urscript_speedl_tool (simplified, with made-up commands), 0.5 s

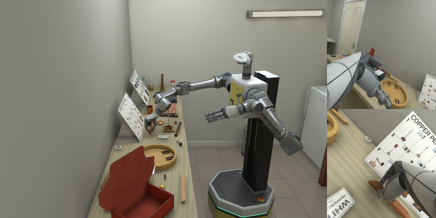R -117 908 1852, -5 100 7, -99 -4 -16, 6, tips 16 35 134, 17 67 135, 7 48 68, -11 47 60. L 278 640 1482, -78 50 37, 55 28 79, 104, tips 9 10 133, 25 -112 135, 6 -113 135, -11 -113 131. Base. Camera 948, -1 37 93, 100 2 0

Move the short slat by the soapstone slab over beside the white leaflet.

right: speedl(in_tool([-0.001, 0.002, 0.030, -0.02, 0.00, -0.02]), a=5)
right: rq_move(255)
right: set_thumb([0.000, 0.000, 0.000])
right: set_index([0.000, 0.000, 0.000])
right: set_middle([0.000, 0.000, 0.000])
right: set_ring([0.000, 0.000, 0.000])
left: speedl(in_tool([0.000, 0.000, 0.000, 0.00, 0.00, 0.00]), a=5)
left: rq_move(0)
left: set_thumb([0.000, 0.000, 0.000])
left: set_index([0.000, 0.000, 0.000])
left: set_middle([0.000, 0.000, 0.000])
left: set_ring([0.000, 0.000, 0.000])
set_base([0.000, 0.000, 0.000])
